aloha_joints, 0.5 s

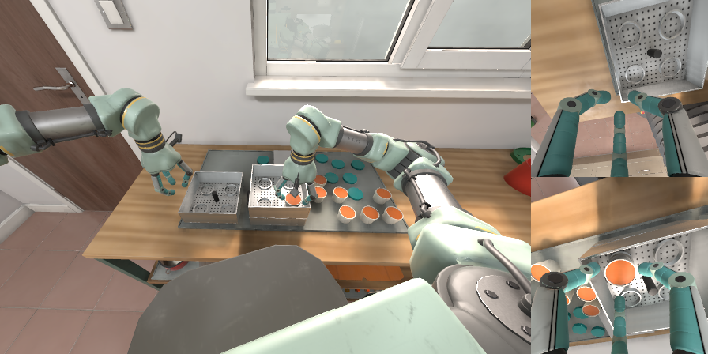R joints 70 45 -63 124 -148 139 173, 410 -211 849, 0 0 -100, 88 47 0, 63, tips 0 -40 147, 34 20 147, -34 20 147. L joints 104 30 -105 94 -108 97 -57, 525 142 879, 0 0 -100, 1 -100 0, 30, tips 0 23 147, 20 -12 147, -20 -11 146. Torso joints 260. Base. Camera 103 -24 1296, 66 -19 -73, -28 -96 0
[1.811, 0.517, -1.841, 1.639, -1.882, 1.686, -0.996, 0.21, 0.000, 0.023, 0.147, 0.020, -0.012, 0.147, -0.020, -0.011, 0.146, 1.220, 0.789, -1.095, 2.157, -2.586, 2.418, 3.020, 0.44, 0.000, -0.040, 0.147, 0.034, 0.020, 0.147, -0.034, 0.020, 0.147, 0.260, 0.000, 0.000, 0.000]

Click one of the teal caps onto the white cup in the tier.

[1.811, 0.517, -1.841, 1.639, -1.882, 1.686, -0.996, 0.21, 0.000, 0.023, 0.147, 0.020, -0.012, 0.147, -0.020, -0.011, 0.147, 1.383, 0.880, -1.142, 2.103, -2.439, 2.393, 2.632, 0.47, 0.000, -0.043, 0.147, 0.035, 0.020, 0.147, -0.036, 0.021, 0.147, 0.260, 0.000, 0.000, 0.001]
